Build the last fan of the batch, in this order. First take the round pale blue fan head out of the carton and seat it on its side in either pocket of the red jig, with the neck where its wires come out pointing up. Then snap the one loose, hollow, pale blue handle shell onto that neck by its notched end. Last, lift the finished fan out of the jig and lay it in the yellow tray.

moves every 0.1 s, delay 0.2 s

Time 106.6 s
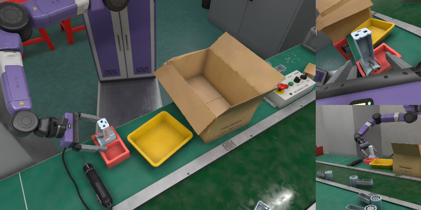C550 R453685371577560522516515402108e383601427

R497500501497517505500
R497499501498517504500
R497499501498517504500
R497500502498517504500
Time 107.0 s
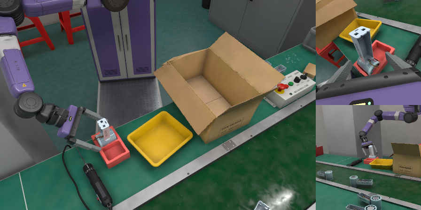C550 R452686371575566499489511401108e376592437

R497500503497517503500
R498499504497517503500
R498499505497517502500
R498500505497517502500
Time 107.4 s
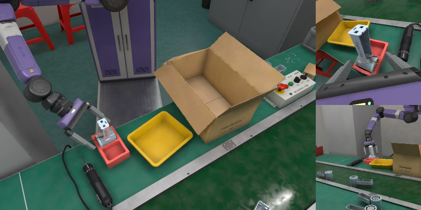C550 R450686372568570478463506407108e373584445

R499500506498518502500
R499499507499518501500
R500499507499517501500
R501500507499516501500
